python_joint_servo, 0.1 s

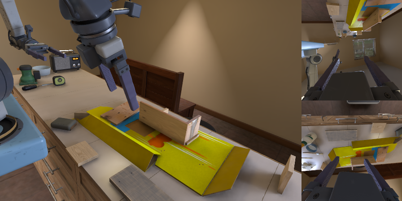R joints 45 -17 144 32 43 120, 519 -298 340, 43 9 -90, 8 99 14, 80. L joints 52 37 123 53 94 15, 564 236 323, 26 -95 -15, 97 26 1, 80. Torso joints 879. Camera 290 -596 494, 68 62 -40, 70 -71 8
right.servo_j([0.785, -0.304, 2.510, 0.558, 0.758, 2.096])
right.gripper.move(0.080)
left.servo_j([0.906, 0.645, 2.147, 0.917, 1.636, 0.270])
left.gripper.move(0.080)
torso.move(0.879)

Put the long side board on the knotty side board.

left.servo_j([0.771, 0.675, 2.047, 0.866, 1.530, 0.085])
